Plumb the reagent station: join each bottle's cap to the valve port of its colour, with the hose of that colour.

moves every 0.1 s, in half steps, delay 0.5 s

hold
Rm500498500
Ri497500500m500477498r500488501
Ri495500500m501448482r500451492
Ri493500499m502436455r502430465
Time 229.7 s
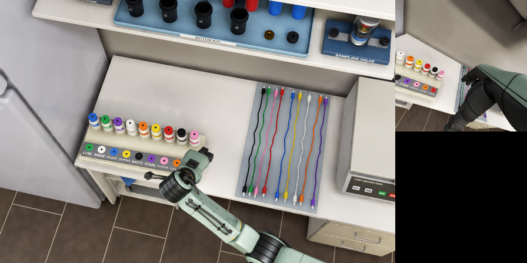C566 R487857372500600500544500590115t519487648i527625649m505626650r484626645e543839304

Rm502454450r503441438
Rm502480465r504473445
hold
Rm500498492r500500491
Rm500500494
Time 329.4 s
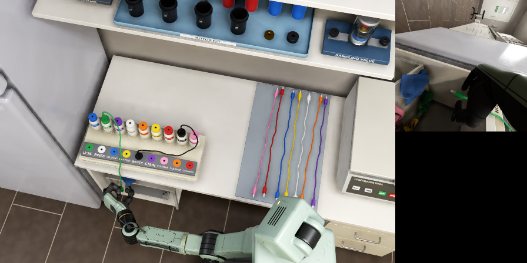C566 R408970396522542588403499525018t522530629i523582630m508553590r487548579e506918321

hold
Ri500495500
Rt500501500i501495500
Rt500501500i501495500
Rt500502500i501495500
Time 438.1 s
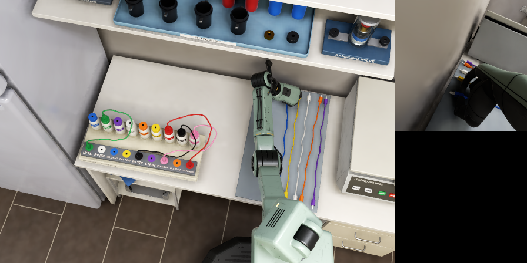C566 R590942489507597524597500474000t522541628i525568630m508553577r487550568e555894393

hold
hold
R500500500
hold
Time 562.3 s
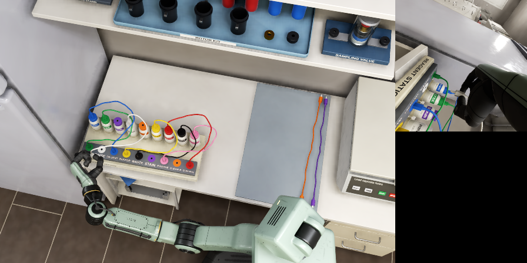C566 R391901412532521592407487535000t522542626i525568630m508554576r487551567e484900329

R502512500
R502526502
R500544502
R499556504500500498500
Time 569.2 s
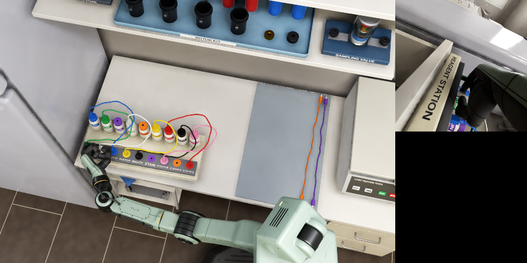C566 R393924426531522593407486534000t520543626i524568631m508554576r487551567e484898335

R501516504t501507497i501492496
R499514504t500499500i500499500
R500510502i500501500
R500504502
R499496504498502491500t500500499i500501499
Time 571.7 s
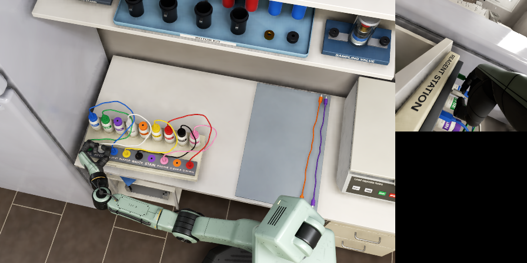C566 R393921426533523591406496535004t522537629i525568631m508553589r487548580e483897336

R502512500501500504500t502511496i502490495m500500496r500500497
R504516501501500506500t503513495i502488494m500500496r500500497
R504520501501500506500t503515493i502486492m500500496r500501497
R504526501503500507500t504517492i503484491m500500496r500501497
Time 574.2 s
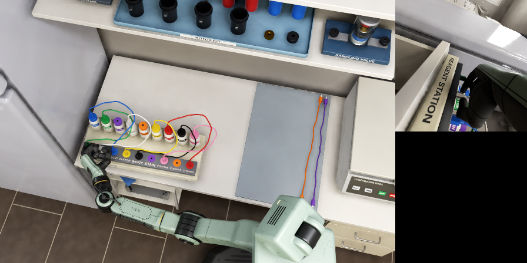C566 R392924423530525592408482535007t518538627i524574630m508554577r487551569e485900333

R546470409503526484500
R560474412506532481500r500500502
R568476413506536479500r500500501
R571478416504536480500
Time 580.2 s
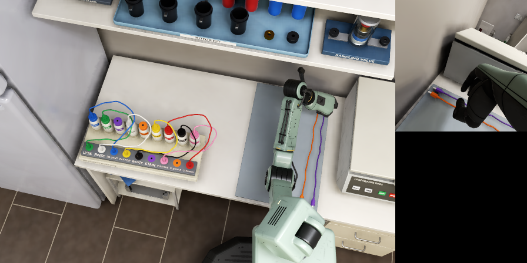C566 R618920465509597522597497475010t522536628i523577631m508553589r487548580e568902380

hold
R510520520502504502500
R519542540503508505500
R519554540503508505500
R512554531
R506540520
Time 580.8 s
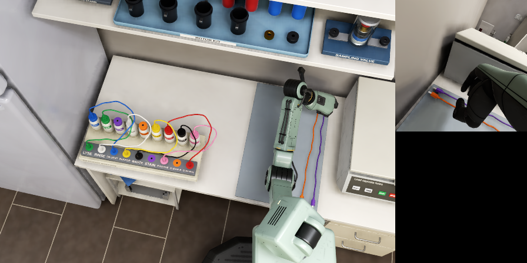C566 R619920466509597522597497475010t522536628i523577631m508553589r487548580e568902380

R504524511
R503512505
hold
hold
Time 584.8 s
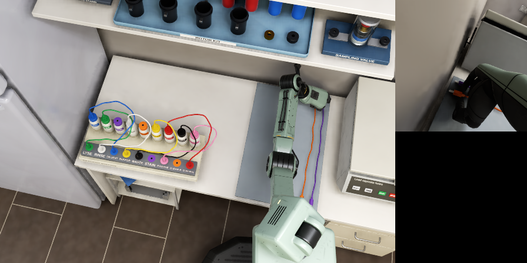C566 R618938481508597524596500471012t522534628i523578631m508553589r487548580e568894388

R500498500
R500498502500498500500
R505502507500494500500
R509508514500490500500
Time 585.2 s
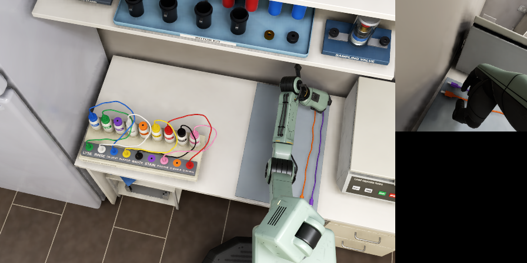C566 R617934477507597524596500471012t522534628i523578630m508553589r487548580e567896385

R514514521498484500500
R516518523498482500500
R511520518500486500500
R504520509500492500500
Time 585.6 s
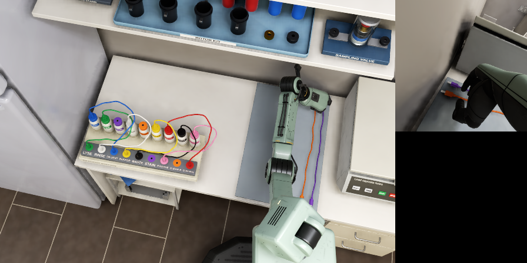C566 R617934478507597524596500473012t522534628i523579630m508553589r487548580e568896385

R495516503
R489510504
R485510503
R487510502
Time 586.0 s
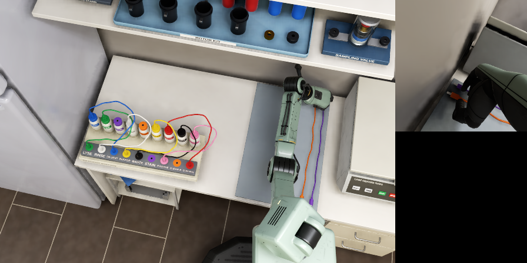C566 R620938483504597523599500484012t522534628i523579630m508553589r487548580e570895386

R490514500
R494516499500500502500
Ri500500501
hold
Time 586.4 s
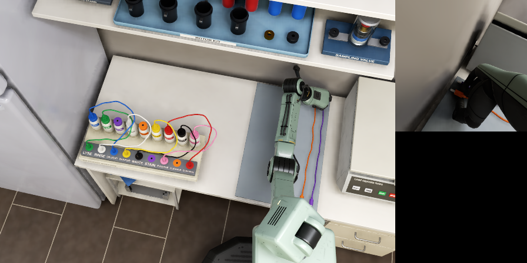C566 R618941483504597524599500485012t522534628i523579630m508553589r487548580e569895386

hold
hold
Ri499503502
Rt501503500i500498501
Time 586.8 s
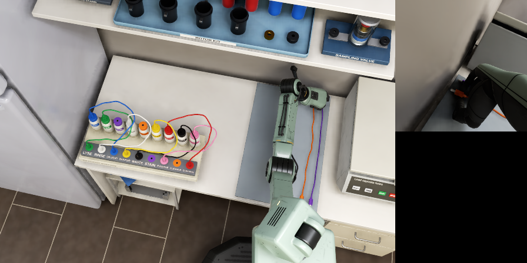C566 R617941484505597524599499486012t522534628i524577630m508553589r487548580e568895386

Rt500505500i500496501
Ri500496500
Rt500503500i501495500
Rt500502500i501495500
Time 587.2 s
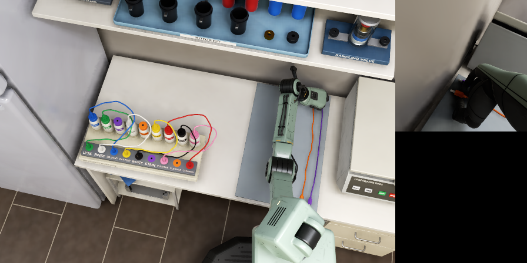C566 R617941484505597524599499486011t522534628i524576630m508553589r487548580e568895386

Ri500495500
Rt500501499i500497498
Rt502512494i503488493m500500497r500500497
Rt503521488i504481487m500500496r500500496
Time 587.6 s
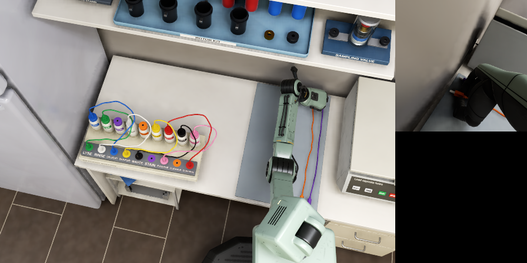C566 R617943483504597523599500485005t522539628i524572631m508553589r487548580e568895386

Rt503524485i504479485
Rt504525486i504477485m500500496r500500496
Rt504525486m500500496
Rm500500496r500500497
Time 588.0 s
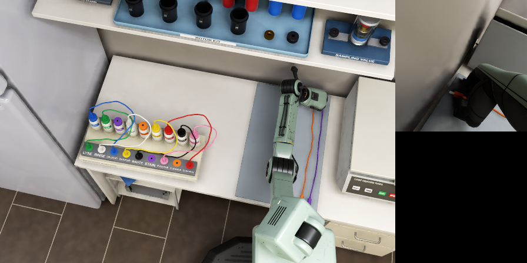C566 R617943483503597524599500485002t522540628i525568630m508553589r487548579e568895386

Rm500500496r500501497
hold
Rm500500497r500501497
Rm500500497r500501497
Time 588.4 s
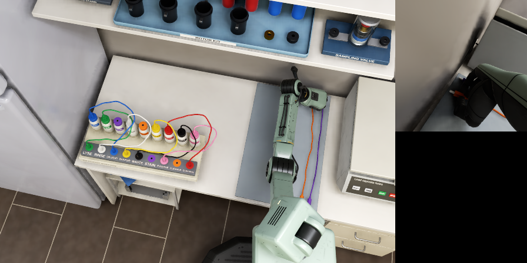C566 R617942483503597524599500485000t522541628i525568630m508553583r487548574e568895386

hold
R500496500m500501498r500501498
R500482500
R500468502
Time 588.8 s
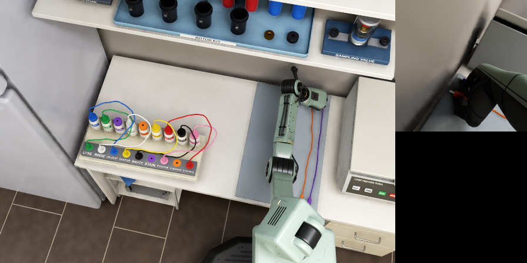C566 R617942483503597524599500485000t522542628i525568630m508553579r487550571e568895386

R500464500
R500472500
R500486500
hold
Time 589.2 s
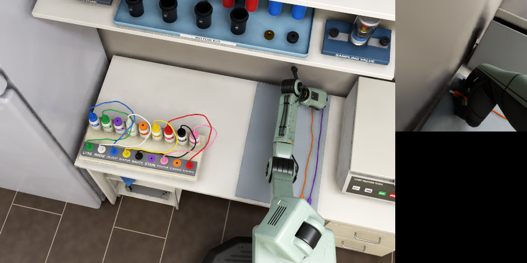C566 R617941483503597524599500485000t522542628i525568631m508554576r487551568e568895386

hold
R496484491
R490466480
R483452464497494495500
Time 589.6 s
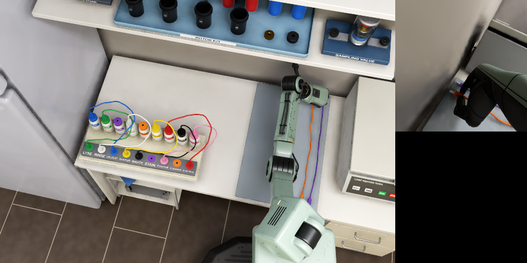C566 R617935483503597524599500485000t522542628i525568631m508554576r487551568e568894387

R477446451495488493500
R469450439490480488500
R463462428483472482500
R457470418478464477500
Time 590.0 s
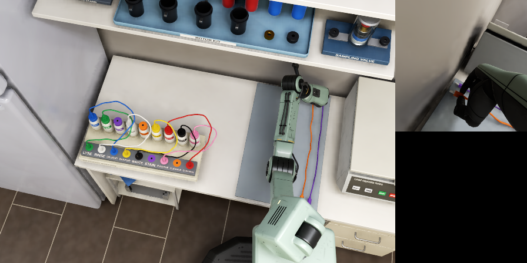C566 R616932481503597524599500485000t523542628i524568631m508554576r487551568e568896385

R453474409472460474500
R449476404467456471500i505476483r500501500
R449478404463456470500
R449480404461458470500
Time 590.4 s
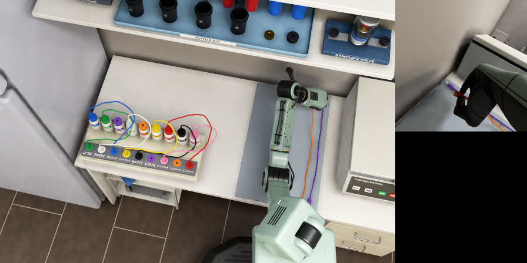C566 R610921468509598518600490501000t523542628i524568631m508554576r487551568e563905376

R449482406457460469500
R451482407455462471500
R451482409455462471500
R451482409455462471500
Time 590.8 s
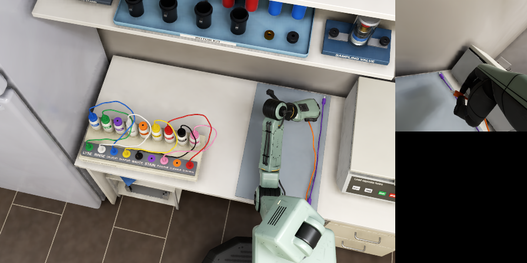C566 R600915447527596502590474536000t523542628i525568631m508554576r487552567e556917361

R453484409454462473500
R454486412454464473500
R453486415455464471500
R451490419459464472500
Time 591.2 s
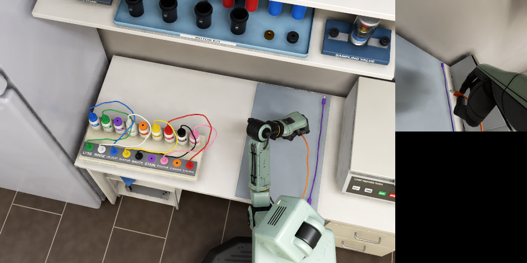C566 R590910426550585485567472568000t523542628i525568631m508554576r487552567e550924346

R443498428468464475500
R435504436478464479500
R433508448487464483500
R433512456492466486500
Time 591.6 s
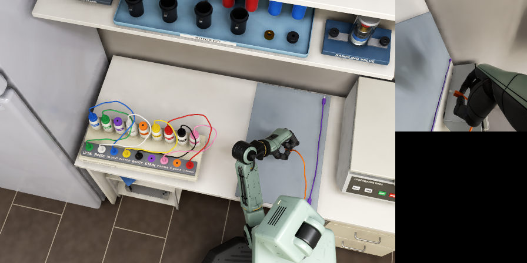C566 R580906406572566478540487591000t523542628i525568631m508554576r487552568e548928330

R432514460496468487500
R434514463498468487500
R436516465498466487500
R436516465498464487500
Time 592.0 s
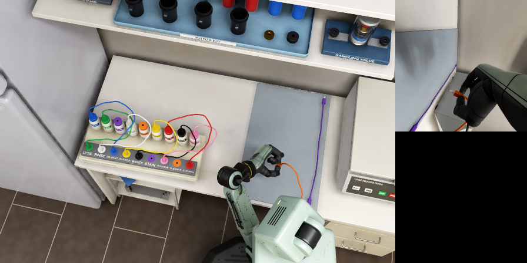C566 R568905393586549491511498599000t523542628i525568631m508554576r487552568e552930314

R438514465500464488500
R439514466501464486500
R441516466503464486500
R443516466503464486500
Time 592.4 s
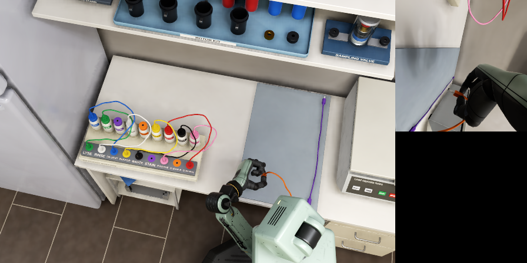C566 R553908385590540514485499599000t523542628i525568631m508554576r487552568e563929304

R440516464505464487500
R438516463507464487500
R436516463507466487500
R428516461509466487500t503524486i505476482
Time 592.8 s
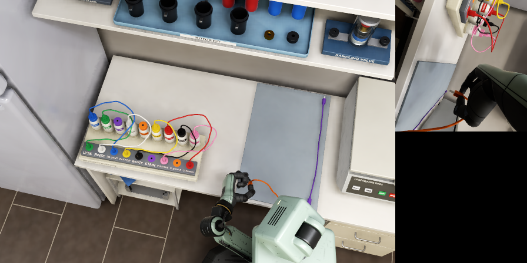C566 R540910378587531539459501591000t523542628i525568631m508554576r487552568e575928303

R417516457512464490500
R408510460512464492500
R402494471509470496500
R396472488502476500500
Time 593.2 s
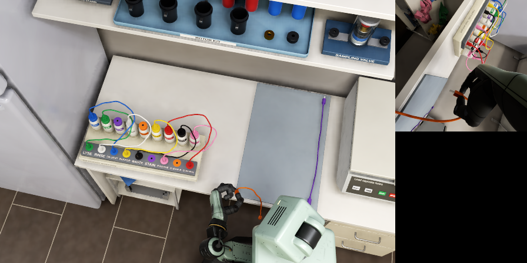C566 R526913371575520563436502577000t523542628i525568631m508554576r487552568e583926309

R395448506497480504500
R396432520493482505500
R397426527491482506500
R399424527491482506500
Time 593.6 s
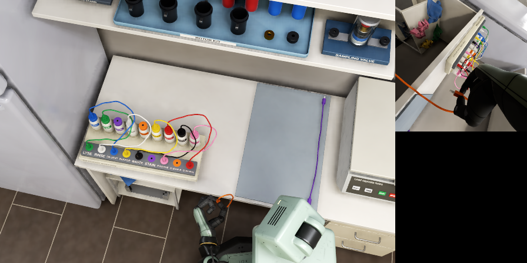C566 R506913364558510581419501558000t523542628i525568631m508554576r487552568e579927315

R397424527493482507500
R400430533493482505500
R405442549493486503500
R410456566495490503500
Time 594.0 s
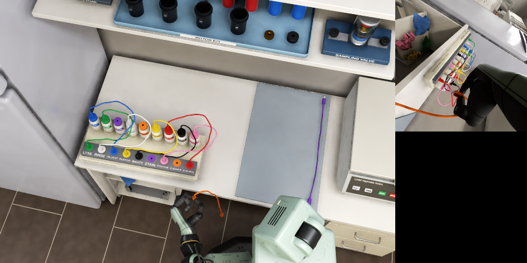C566 R483901367547516587412501547000t523542628i525568631m508554576r487552568e557930311

R416470585
R422480599
R424486605502496502500
R430490609
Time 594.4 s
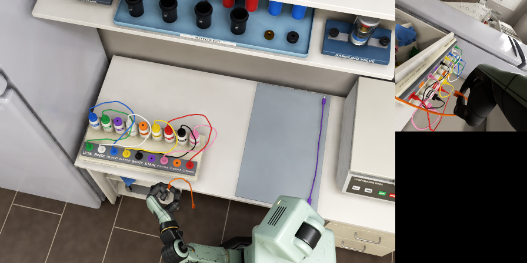C566 R462886375537522590407500538000t523542628i525568631m508554576r487552568e531927311

R445494614
R463498617
R480502622
R492506623
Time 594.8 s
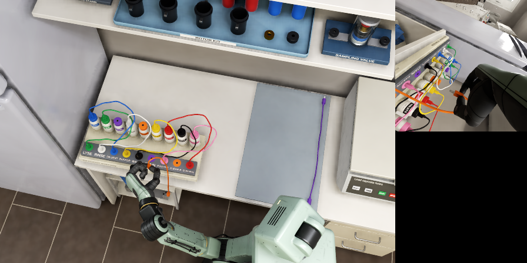C566 R444881395535524591407500536000t523542628i525568631m508554576r487552568e514921320

R499512618
R503520600
R504528572
R504530544
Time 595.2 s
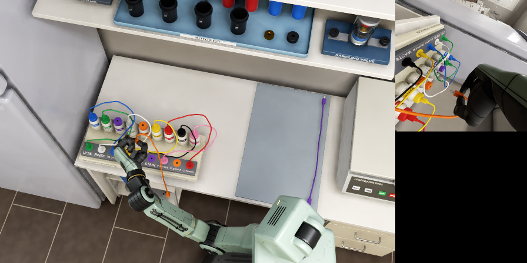C566 R436881420535524591407500536000t523542628i525568631m508554576r487552568e506916332

R502526519
R501518504
R500508500
hold
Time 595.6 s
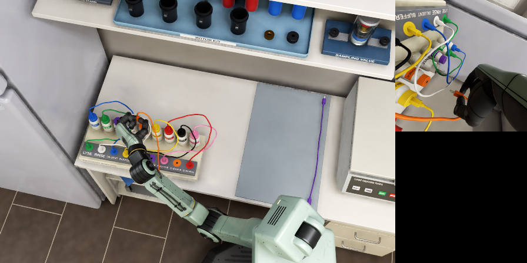C566 R436885442535524591407499536000t523542628i525568631m508554576r487552568e506913341

hold
R502512498502500500500
R503526494504500501500
R504538493506500501500
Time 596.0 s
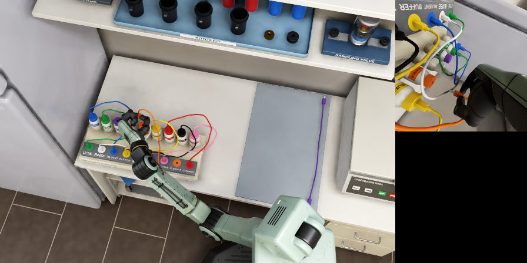C566 R436889444534523591406499535000t523542628i525568631m508554576r487552568e508914341

R503542494
R500540498t503526485i506474482
R500530500
R500518500
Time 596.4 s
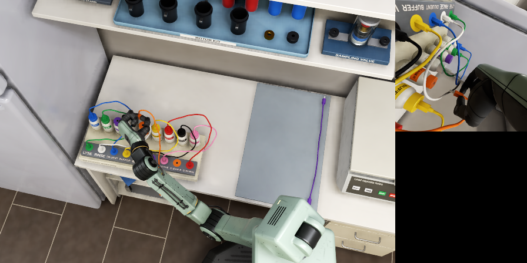C566 R436892443534522591406498535000t523542628i525568631m508554576r487552568e509915340

R500510500
R500510500t503527484
R502510500
R502508498
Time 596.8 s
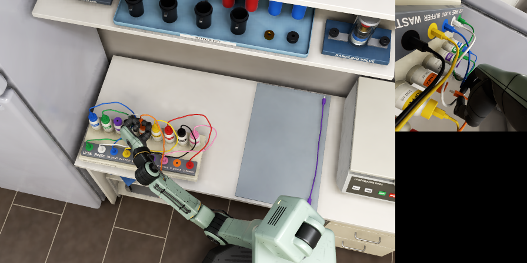C566 R437900443534521592406497535000t523542628i524568631m508554576r487552568e513917338

R500508498
Ri507473480
hold
hold
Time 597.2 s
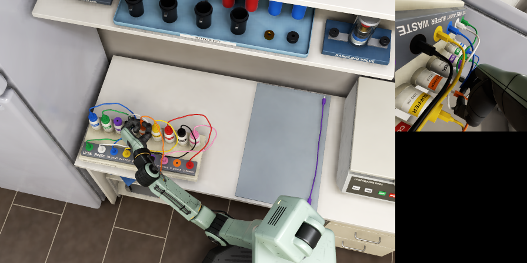C566 R437902443534521592406497535000t522543628i524568632m508554576r487552568e513918337

R502508500
R502510500500500500500
R502514500502500502500
R502518500
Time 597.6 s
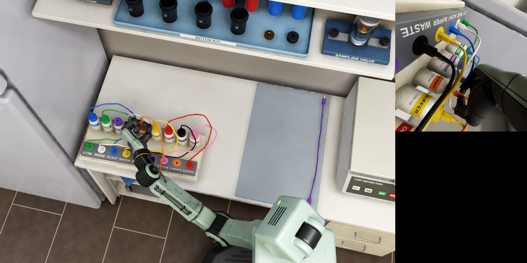C566 R437902443534521592406497535000t522543628i524568632m508554576r487552568e513918337

R504522503500500502500
R504520503
R504522503
R504524503500500500500
hold
